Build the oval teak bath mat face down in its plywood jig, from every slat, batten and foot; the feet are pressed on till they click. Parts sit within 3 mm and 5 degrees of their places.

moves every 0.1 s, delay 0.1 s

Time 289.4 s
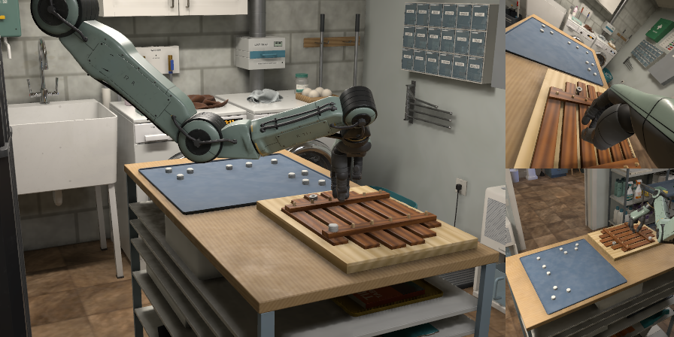C515 R555616612499600501509499600003t519545649i531569650m508565650r487548579e476577596

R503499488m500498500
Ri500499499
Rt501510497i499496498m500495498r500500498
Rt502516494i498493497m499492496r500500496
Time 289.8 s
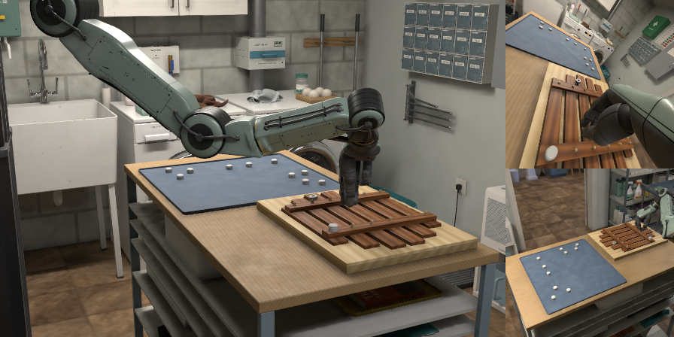C515 R558616603500600500512500599000t520549649i531564650m508562650r487549580e477574592

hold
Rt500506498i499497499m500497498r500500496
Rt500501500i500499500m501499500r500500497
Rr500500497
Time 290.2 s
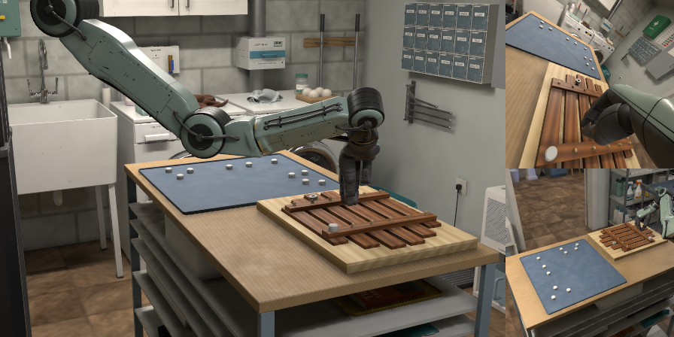C515 R558616603500600500512500599000t520552648i530563649m508561649r487549576e477575592

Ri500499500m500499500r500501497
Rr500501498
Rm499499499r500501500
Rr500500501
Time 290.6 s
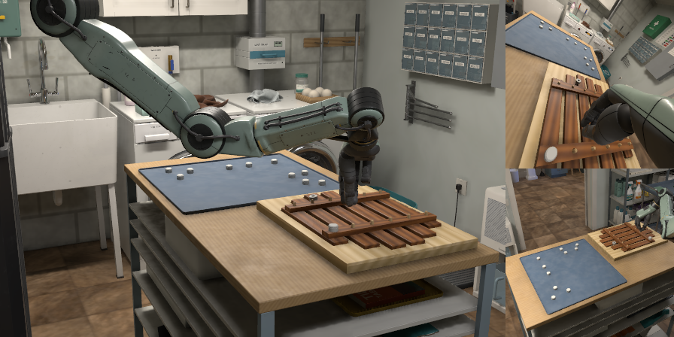C515 R558616604500600500512500599000t520550649i531563650m508562650r487550572e477575592

Rr500500502
Rt500503499m500498499r500500501
Rt500502499i500501500
Rt499491502i500513503m499493493
Rt499473504i498534505m498485475r500499502
Rt498458503i495544502m499486455r500499504
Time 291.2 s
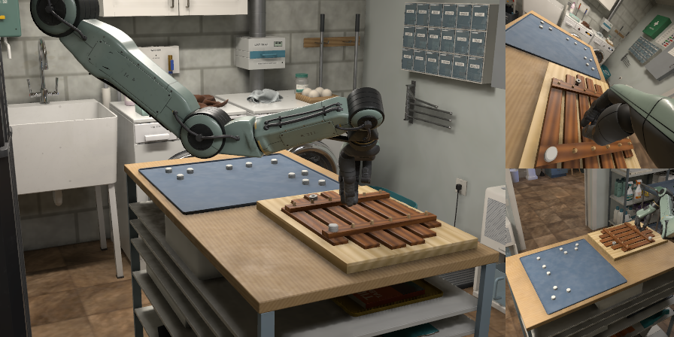C515 R558616604500600500512500599000t520549649i531566651m508561648r487550573e477575592

Rt500456500i492543497m501498451r500499505
Rt501465496i494529494m501504469r500500504
Rt501476495i493519495m501504488
Ri496509497m501502496
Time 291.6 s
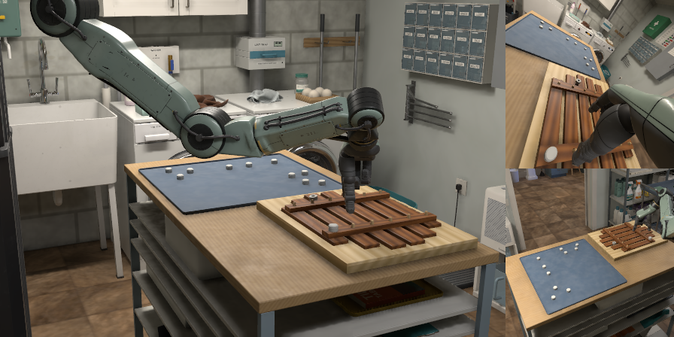C515 R558616604500600500512500599064t519500651i524616652m507550594r487548578e477575592

Rr500500501
R500500501t500504500i499499500
R497500509500501500500t500509501i499495501
R494501517500502499500t500511501i500492501
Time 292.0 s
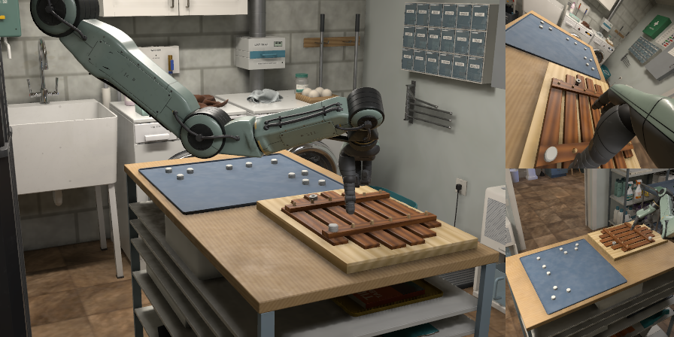C515 R558616604500600500512500599080t519489648i520624649m508552590r487549580e477575592

R493502520499507495500t500511501i500490501
R493501519499512492500t500511500i500490500
R491501518499514491500t500511500i500490500
R492501518498515490500t500511500i500490500
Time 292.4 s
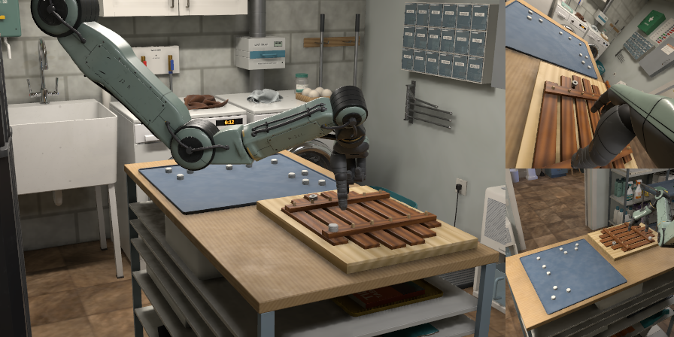C515 R555616612507600498522500597060t519503649i519612650m508552590r487549580e469584597

R493502519497515490500t500511500i500489500
R493501520497514491500t500510500i500489500
R493501520497514491500t500509500i500489500
R493502519496515491500t500509500i500489500
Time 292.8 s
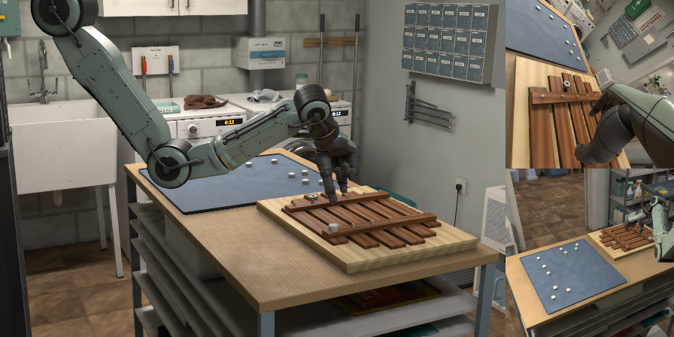C515 R553617620520598491544499590040t519517649i519598650m508552590r487549580e455596604

R492502519495515492500t500509500i500489500
R493502520495515492500t500509500i500493500
R493502520494514492500t500502499i500496499m500500499r500500499
R493502520493514492500t500499500i500499500m499500500r500499500
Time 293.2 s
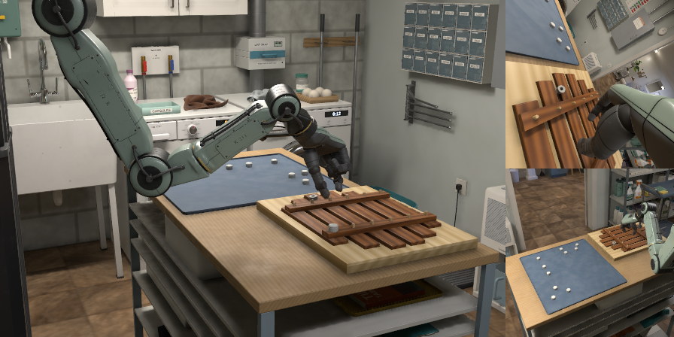C515 R550617628529593478564498577023t519527649i520586650m508552590r487549580e442603611

R494502520493515492500t500501500i500497500
R494502520493515493500t500503500i500498500r499500500
R494502520493514494500t501511498i501490498m500500497r500501497
R495502520492514494500t500502500i500498500m500501500r500501500
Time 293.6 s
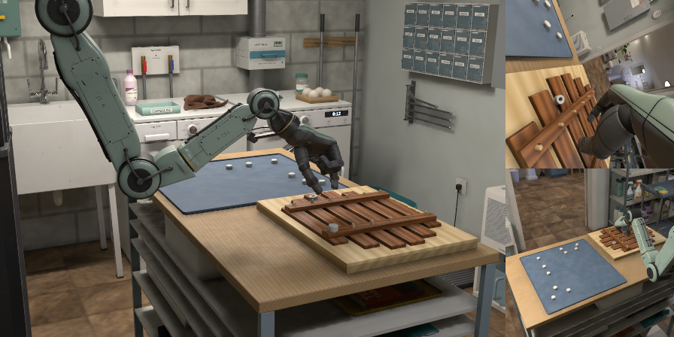C515 R547618636532587462580497560020t519529649i520583650m507552589r486548580e434606618

R495503520491515494500t500504499i500496499m500501500r501500500
R495503521491515495500t499496501i499503501m500500502r500500502
R495503520491515496500t500497501
R495503520491514496500t500497501m500500501
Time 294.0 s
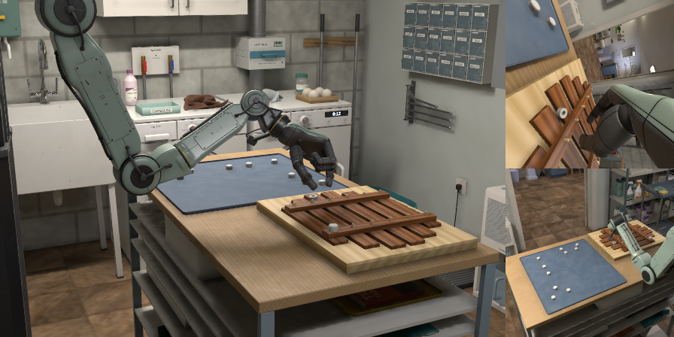C515 R545619645528578444591497541013t520534648i520579649m508552589r487549579e432606626

R494504521493511496500
R494506521495508498500
R496508514497504500500
R499508505499501500500
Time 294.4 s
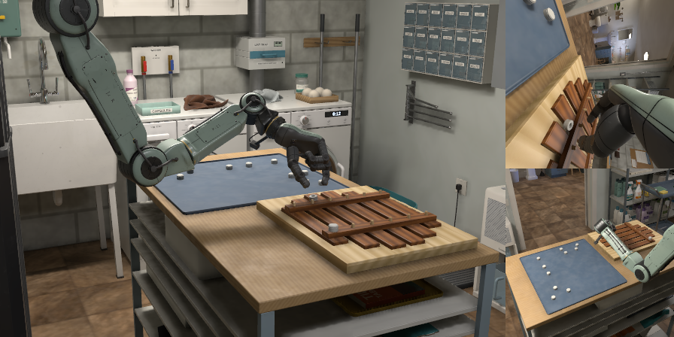C515 R542620653521570432597495525017t519531649i520582650m508552589r486549580e434603634

R500505500
R500502498
hold
hold
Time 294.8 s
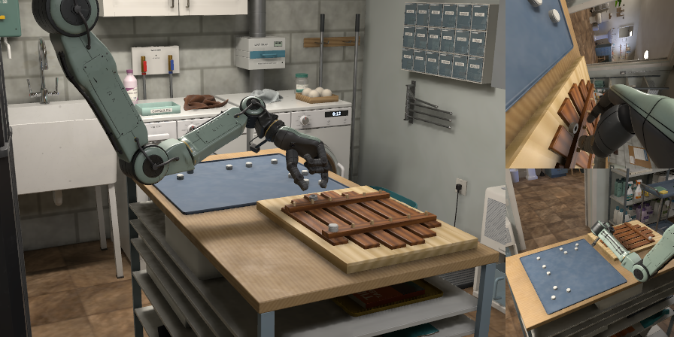C515 R542623655520569431597496524017t519531649i520582650m508552589r486549580e434603635

R500506500
R500512499
R501514499
R501514499
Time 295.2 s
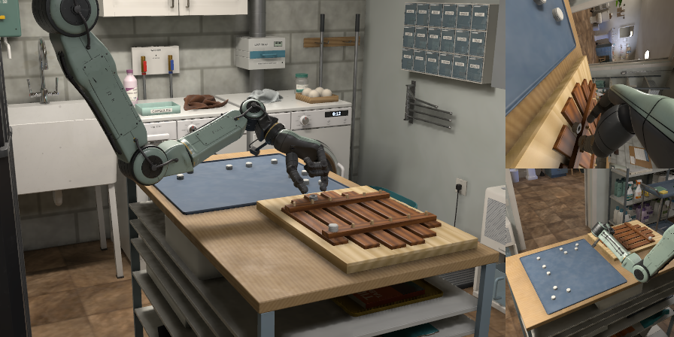C515 R542625654520569431597496524017t519531649i520582650m508552589r486549580e434603634

R500510500
R500505500
hold
hold
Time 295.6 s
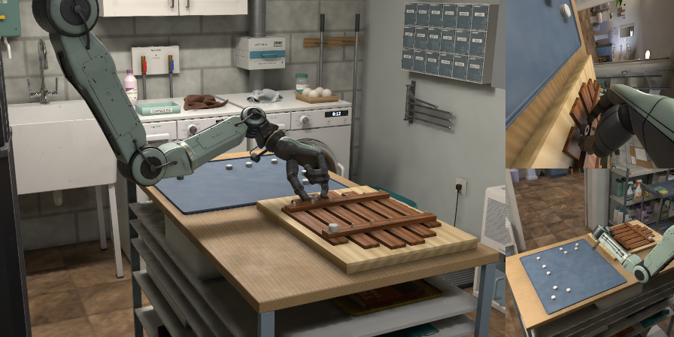C515 R542630654520569431597496524017t519531649i520582650m508552589r486549580e433604634

Rt500502500
Rt500505500i500496500
Rt500506500i500495500
Rt501506500i501495500
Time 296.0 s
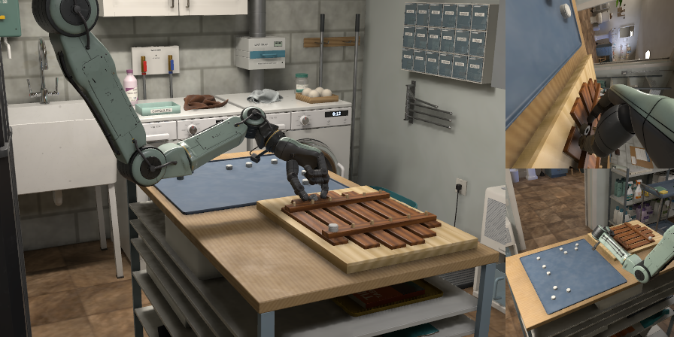C515 R542630654520570431597496524016t519532649i520581650m508552589r486549580e433604634

Rt501505500i501495500
Rt501505500i501495500
Rt500505500i500495500
Rt500502499i500498499
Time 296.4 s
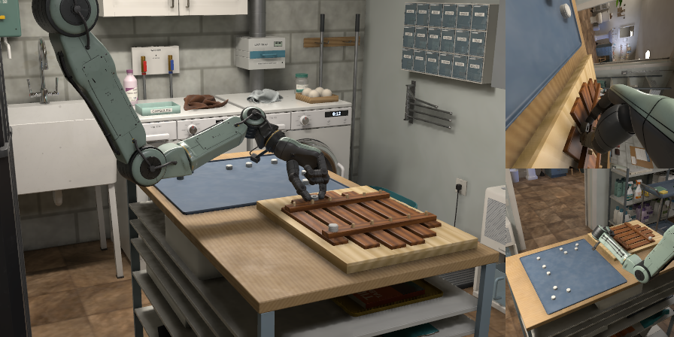C515 R542630654520570431597496524007t519538649i521576650m508552590r486549580e433604634

Rt501505498i501495498m500500498r500500498
R500501500t501507497i501493497m500500496r500500496
Ri501493498
R500499500m500500496r500500496
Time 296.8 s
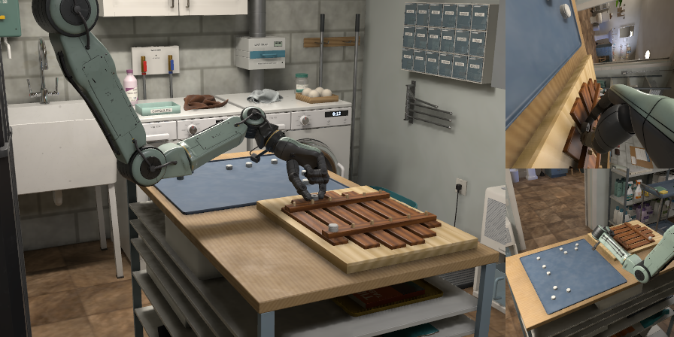C515 R542630654520570431597496524005t519539648i521575650m508553588r486549578e433604634

R500498500m500500496r500500497
R500492501m500500496r500500497
R499485503t502506499m500500496r500501497
R496482511503500501500
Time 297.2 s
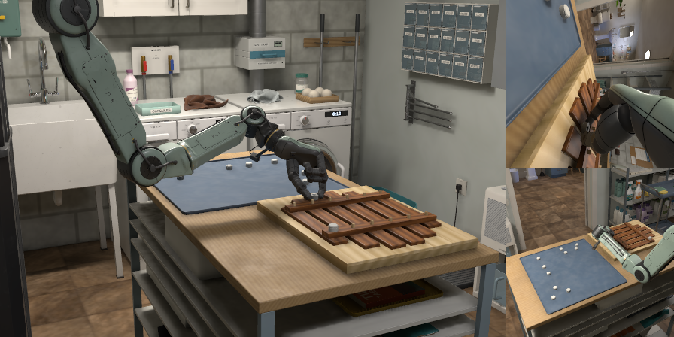C515 R542628654520569431597496524005t519540648i521575650m508553583r486549574e433603634

R492484520507500502500m500500496r500501497
R491489524512499503500
R492493523516498505500m500501497r500501497
R492495521517498506500
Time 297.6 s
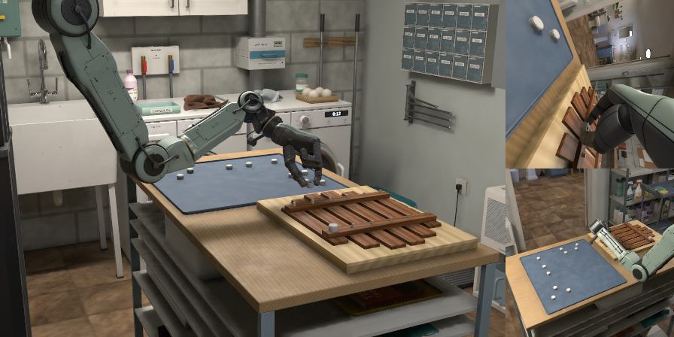C515 R539622662519577439597495524005t520539648i521574650m508553578r486550570e435602636

R493496520518499506500
R493497520518499506500
R493498520517498505500
R492499520518498505500t500507498m500500499r500501499
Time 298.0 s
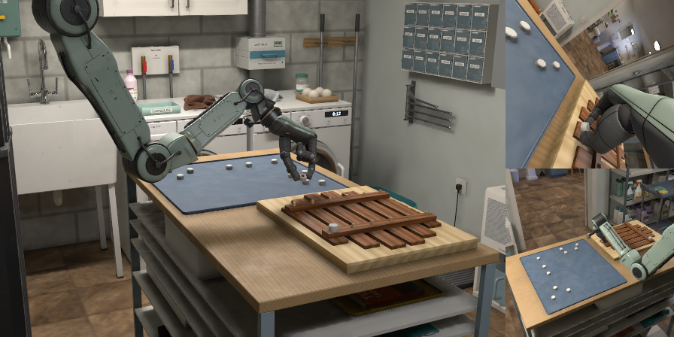C515 R535621673513592462597497526006t520539648i521574650m508554577r486551568e436602636

R492499520518498506500
R493499519518498506500
R493500519518499506500
R493500520517499506500
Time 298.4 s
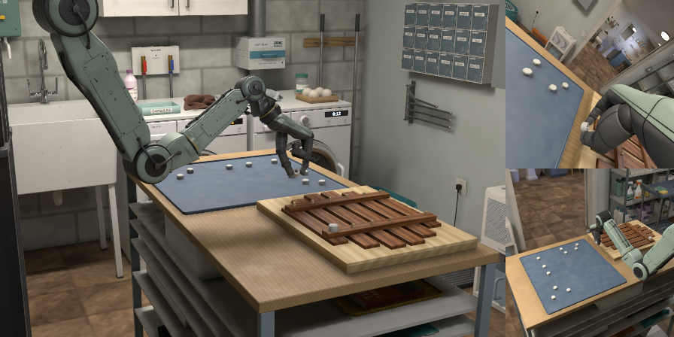C515 R532621683506599489596497528006t519540648i521575650m508554576r486552567e437602634

R493500520517498506500
R493501519518498507500
R493502519518498507500
R493503520518498506500
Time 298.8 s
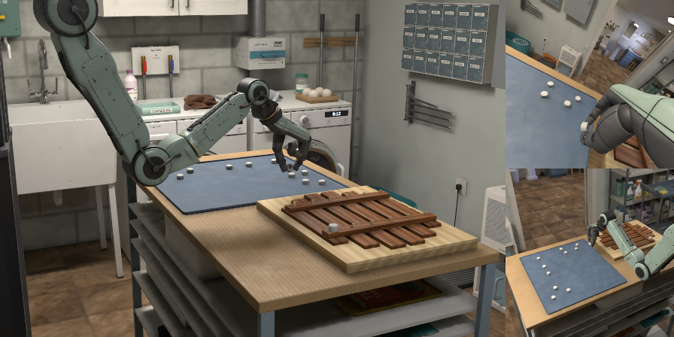C515 R528621693496599515595499530006t519540648i521575650m508554576r486552567e437603632

R493504520518499506500
R493507520517499506500
R493511520517498506500
R493518519514499505500
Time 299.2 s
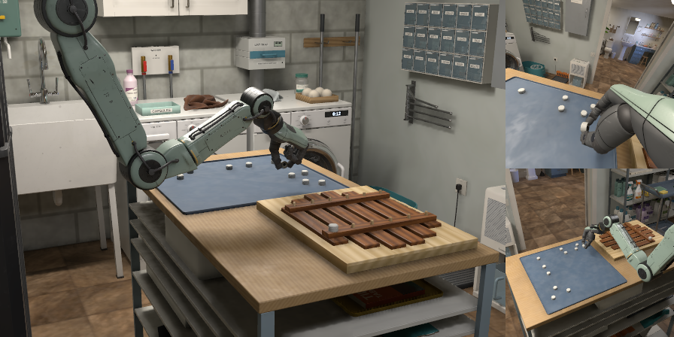C515 R525622704486590541595500532006t519540648i521575650m508554576r486552567e435604629

R493527518508500503500
R495529513
R498522506501500500500
R499513501
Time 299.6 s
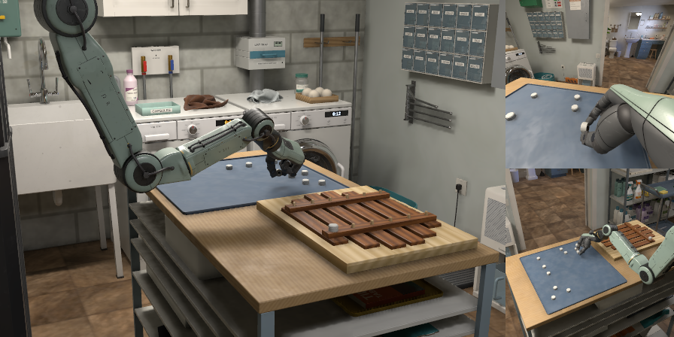C515 R522632712481583552594500533006t519540648i521575650m508554576r486552567e432606627

R500508499
R500504499
hold
R500501500
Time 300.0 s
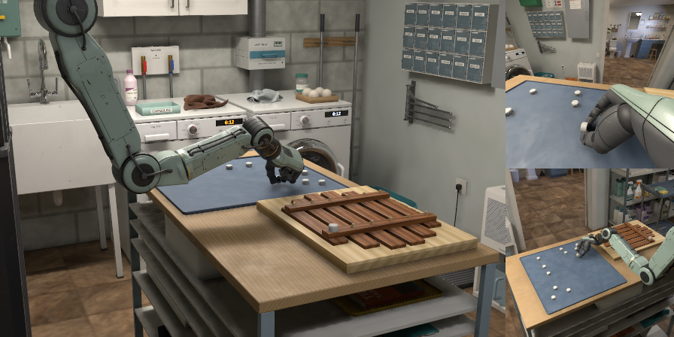C515 R522636712481583553594500533006t519540648i521575650m508554576r486552567e431606627

hold
hold
Rt500503499i500497499
Rt500499500i500501500
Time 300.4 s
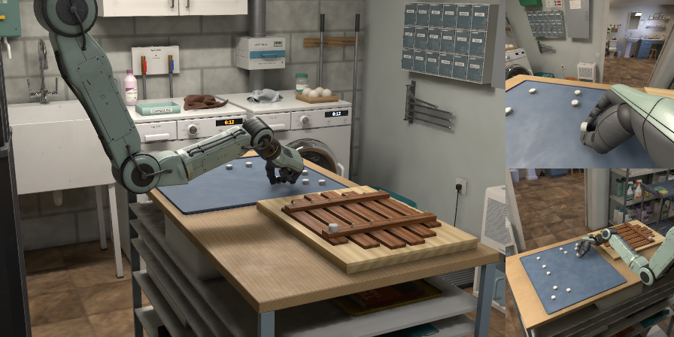C515 R522637712481583553594500533006t519540648i521575650m508554576r486552567e431606627

hold
Rt500499500
Rt500499500i500501500
Rt500498500i500502500
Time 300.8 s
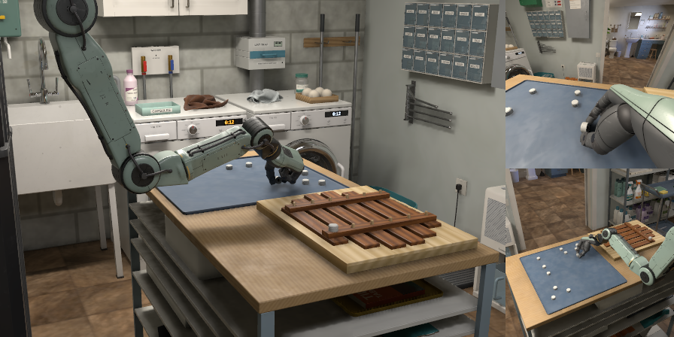C515 R522637712481583553594500533008t519538648i521576650m508554576r486552567e431606627

Rt500494500i499505500m500500501r500499501
Ri499505500m500497504r500498506
Rt500495500i499503500m500498509
Rm500498509r500499506
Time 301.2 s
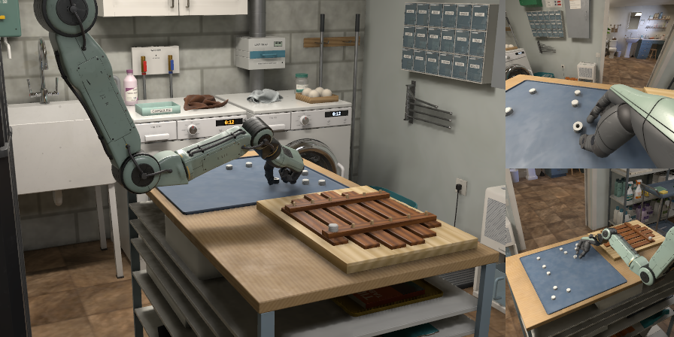C515 R522637712481583553594500533015t519533648i520581650m508552579r486550571e431606627

Rt501499500m500500504r500499506
Rm500500503r500499506
Rm500500503r500499504
hold
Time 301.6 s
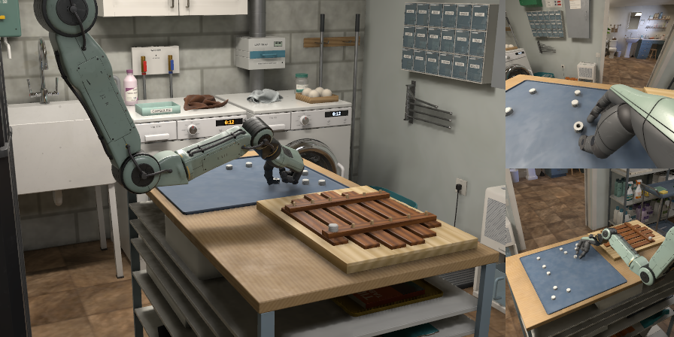C515 R522637712481583553594500533016t519531648i520582650m508551586r486549578e431606627

Rm500501502
R500500503501498501500m500501502
R499500507504497501500
R498500510505496502500m500501501
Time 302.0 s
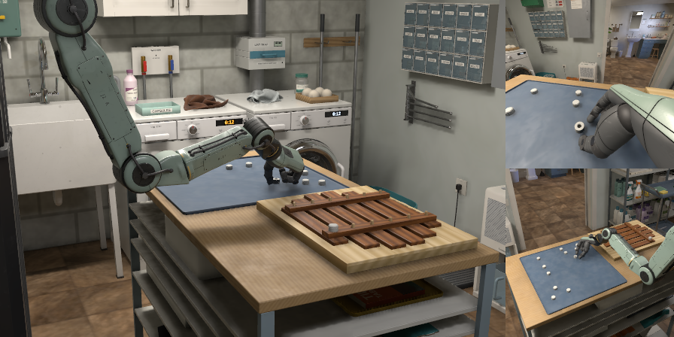C515 R521637713480582554594500535016t520531648i520582650m508551589r486548579e431606627

R498501511505495503500
R499501508504497502500
R499502503
hold
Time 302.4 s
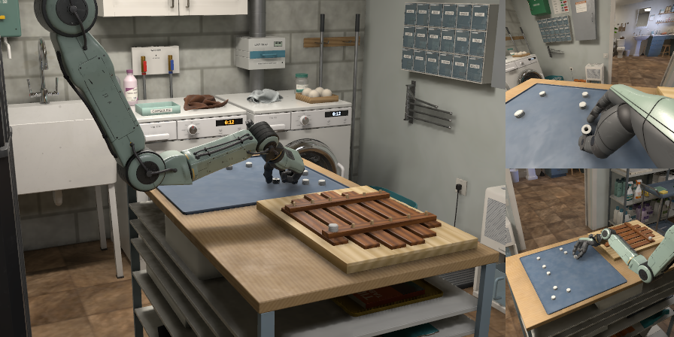C515 R521637717475578558592501540017t520531648i520582650m508552589r486548579e434605628

hold
R500500500
hold
Rt500499500
Rt500503500i500497500
R500501500t500504500i501495500
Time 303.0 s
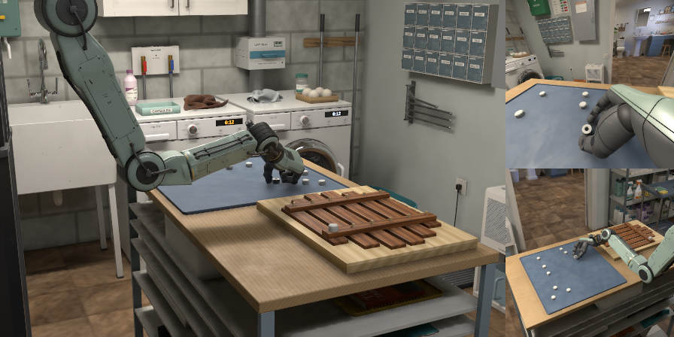C515 R521637717475578558592500540017t520531648i520582650m508552589r486548579e434605628

hold
Rt500503500i501495500
Rt499503500i500496500
Rt499503500i500496500
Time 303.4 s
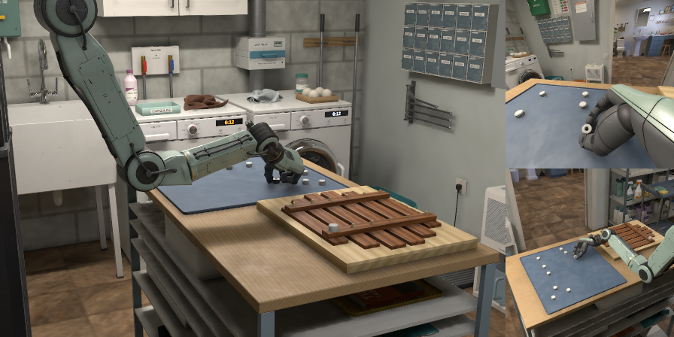C515 R521637717475578558592501540010t520535648i521576650m508552589r486548579e434605628

Rt499503500i500495500
Rt499504500i500495500
Rt499503499i500497499
Rt500507498i501494498m500500497r500500497
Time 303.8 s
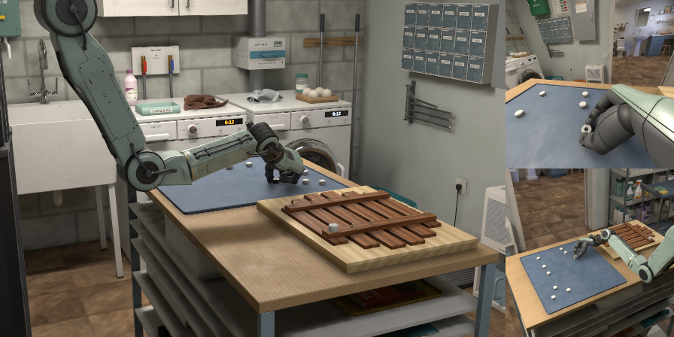C515 R521637717475578558592501540007t520536649i521573651m508552589r486548579e434605628

Rm500500496r500500496
hold
R500499500t499504499i500496499m500500496r500500497
R500498500m500500496r500501497
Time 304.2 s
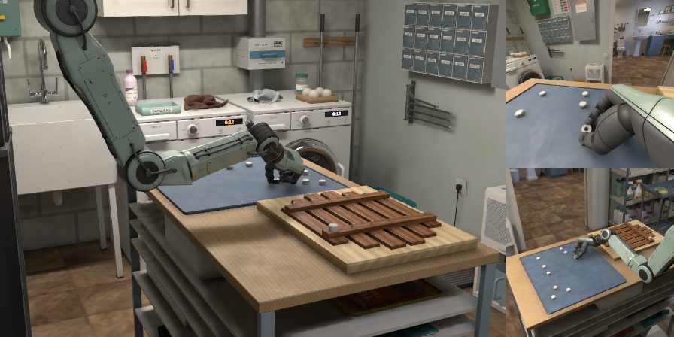C515 R521637717475578558592501540006t520537648i521572650m508552586r487548575e434605628

R500493500499500499500
R499485501498500499500i501496499
R499485502494499497500
R499492503488499494500
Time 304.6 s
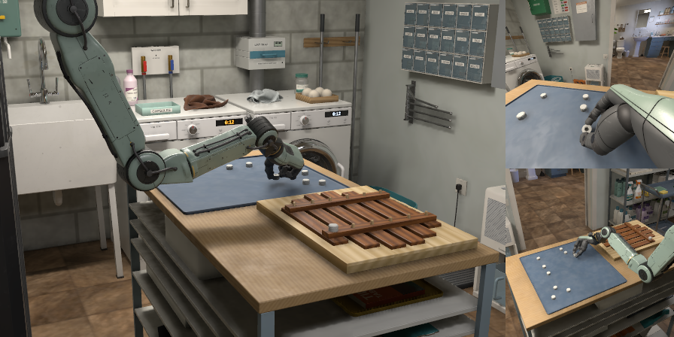C515 R520633717476580555592500540007t519537648i521573650m508552582r486549573e434605628

R499497504485500493500
R498498504484500492500
R498498503483500492500t501505499i500495498
R499498503483500492500
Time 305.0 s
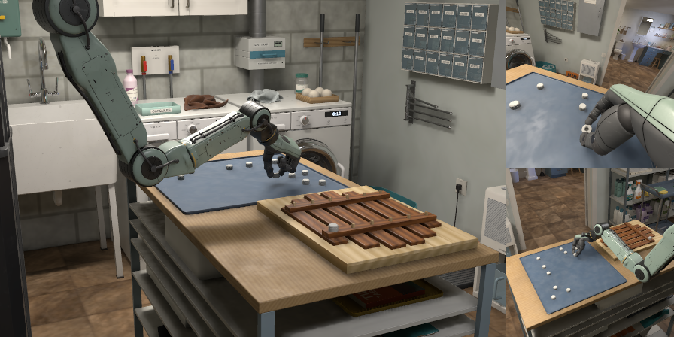C515 R520632718485592535592499540007t519537648i521573650m508552582r486549573e434603633

R499498504484500492500
R498499504484500492500t501504499i500496499
R498499504484499492500
R498500504484499492500
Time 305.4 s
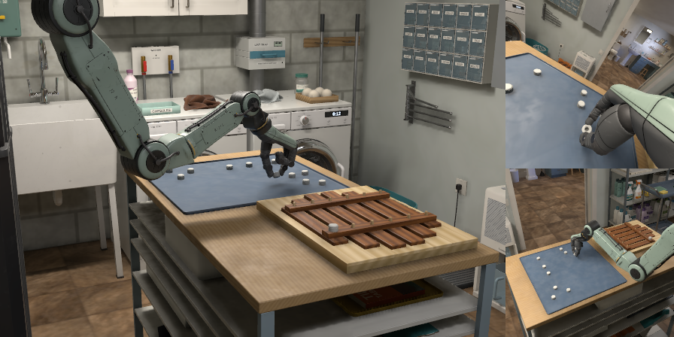C515 R520632718497599511591498540007t520537648i521573650m508552582r486549573e435601640

R498500503484500492500
R498500503484500492500
R498500504484500492500
R498501504483500492500t501505499i501495499
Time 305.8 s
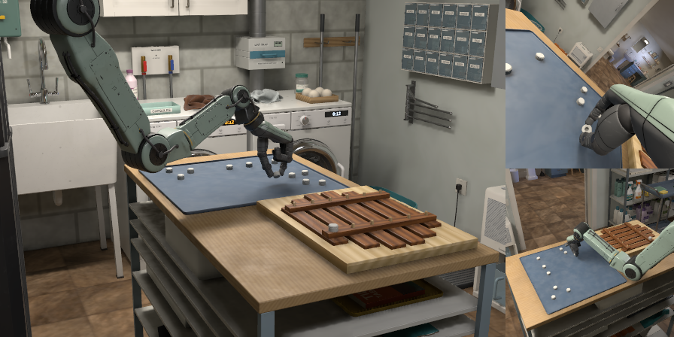C515 R520632719509599486591498541007t520537648i521573650m508552582r486549573e434599647

R498501504483500492500t501504499i501496499
R498502503484500492500
R499501503484500492500i500496499
R498502503484500492500t500504499
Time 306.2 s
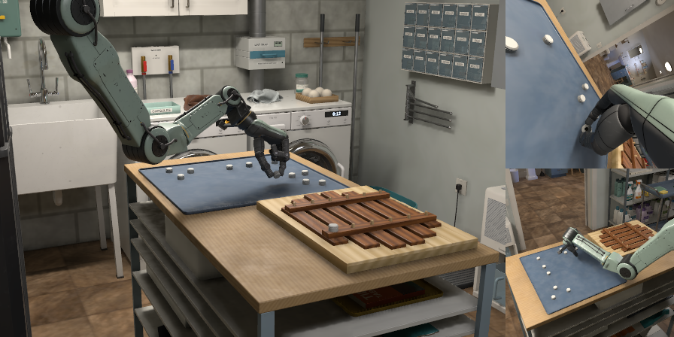C515 R520632719520590462591497542007t521537648i522573650m508552582r486549573e433596655

R498502503485499491500
R498503503484499491500
R498504504485500492500
R499506503487500493500
